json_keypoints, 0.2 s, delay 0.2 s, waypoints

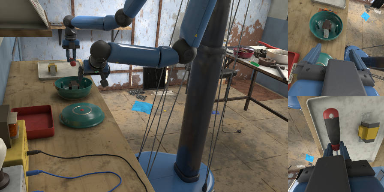R 500 -489 873, 0 0 -100, 100 7 0, 26. L 467 10 946, 0 -71 -71, -100 -1 0, 94. Base. Camera 663 1055 1350, -36 -84 -41, -93 36 8
{"right": {"points": [500.1, -489.3, 993.4, 477.2, -490.7, 873.4, 523.2, -487.7, 873.5]}, "left": {"points": [466.8, 94.9, 1031.0, 409.9, 9.8, 946.3, 523.9, 10.4, 945.8]}, "base": [0.0, 0.0, 0.000]}

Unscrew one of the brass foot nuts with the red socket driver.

{"right": {"points": [499.8, -489.1, 993.6, 490.1, -489.9, 873.6, 510.1, -488.6, 873.6]}, "left": {"points": [466.3, 95.3, 1031.2, 409.4, 10.2, 946.5, 523.4, 10.8, 946.0]}, "base": [-16.8, -20.9, 0.003]}
